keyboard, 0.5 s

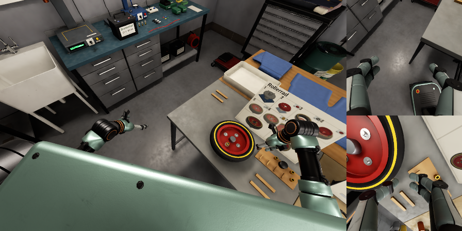R 479 673 202, 0 100 0, 100 0 9, 22, tips 0 -20 145, 12 18 146, -12 19 147. L -211 646 342, 25 79 56, 92 0 -40, 107, tips 0 63 145, 12 -61 147, -12 -62 147. Base. Camera 797, 0 86 51, 100 0 0

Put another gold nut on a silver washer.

R> d95 f33 s23 q48 L> x1
